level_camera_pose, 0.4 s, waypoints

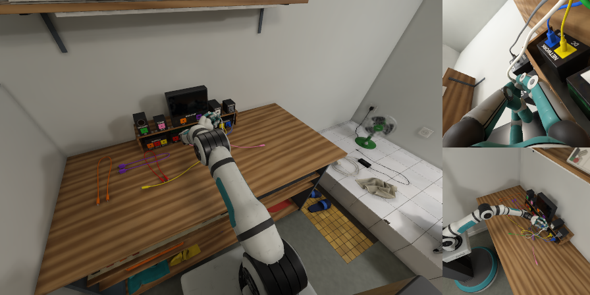R -20 582 901, 65 -1 76, -76 -3 65, 24, tips 0 28 100, 12 -3 149, 14 12 149, -8 11 146, -9 -2 147. Base. Camera 735, 0 68 73, 100 0 0
R495646475565499576424497565024t500500500i500500500m500500500r500500500l500500500 B500500500

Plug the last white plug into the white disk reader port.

R498646480566499575425497566009t500500499i482505489m493498497r511493492l515504490
